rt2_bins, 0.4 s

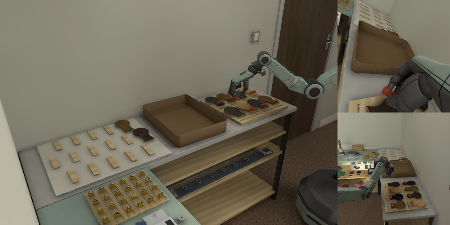R 676 -441 161, 0 0 -100, 80 -61 0, 8, tips 19 43 148, 30 71 149, 7 70 149, -13 52 67. Base. Camera 1852 722 879, -45 -77 -45, -85 52 -2

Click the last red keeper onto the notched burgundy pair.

0 128 128 128 128 128 128 255 128 128 128 128 128 128 128 128 128 128 128 128 108 128 128
